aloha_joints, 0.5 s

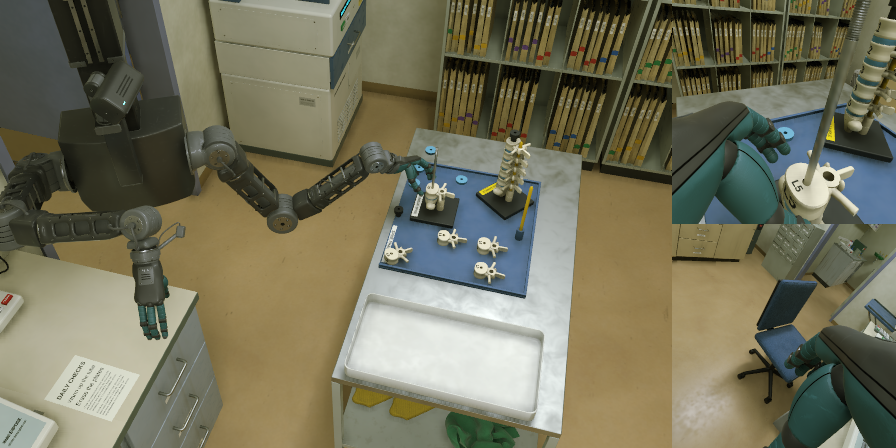R joints 110 7 -87 76 71 -90 76, 592 72 326, 3 2 -100, 99 -12 3, 96, tips 15 -12 123, 21 106 124, 4 106 125, -13 107 122. L joints 4 24 82 105 -15 -79 66, 101 868 117, 40 49 -77, 77 -64 -1, 68, tips 15 -5 124, 24 -88 126, 6 -88 125, -10 -40 65. Torso joints 314. Base. Camera 1598 290 1604, -68 13 -72, 21 98 -2
[0.078, 0.421, 1.440, 1.841, -0.258, -1.377, 1.147, 0.71, 0.015, -0.005, 0.124, 0.024, -0.088, 0.126, 0.006, -0.088, 0.125, -0.010, -0.040, 0.065, 1.913, 0.114, -1.511, 1.335, 1.231, -1.562, 1.327, 1.00, 0.015, -0.012, 0.123, 0.021, 0.106, 0.124, 0.004, 0.106, 0.125, -0.013, 0.107, 0.122, 0.314, 0.000, 0.000, 0.000]

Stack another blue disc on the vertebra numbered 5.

[0.041, 0.383, 1.509, 2.013, -0.202, -1.496, 1.076, 0.70, 0.015, -0.006, 0.124, 0.024, -0.088, 0.126, 0.006, -0.089, 0.125, -0.010, -0.040, 0.065, 1.913, 0.114, -1.511, 1.335, 1.231, -1.562, 1.327, 1.00, 0.015, -0.012, 0.123, 0.021, 0.106, 0.124, 0.004, 0.106, 0.125, -0.013, 0.107, 0.122, 0.314, 0.000, 0.000, 0.000]
